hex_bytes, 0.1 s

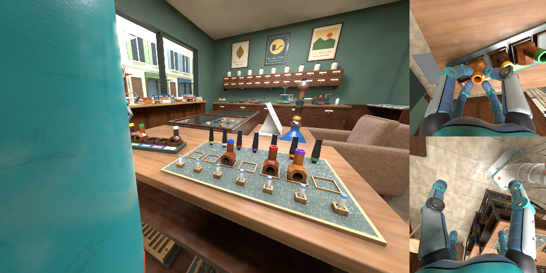R 382 -62 -209, -1 100 0, -53 0 85, 126, tips 0 -73 123, 72 0 123, 0 72 123, -72 0 123. L -377 115 608, 0 100 -1, 99 0 13, 27, tips 0 20 123, 20 0 123, 0 -20 123, -20 0 123. Base. Head 58 16. Camera 1065, 0 28 96, 100 0 0

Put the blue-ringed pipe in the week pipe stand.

80080080080080080000080080080080080080080080080080080080079489577B80180183AC22800800800800800800800800800800800800800800800800800
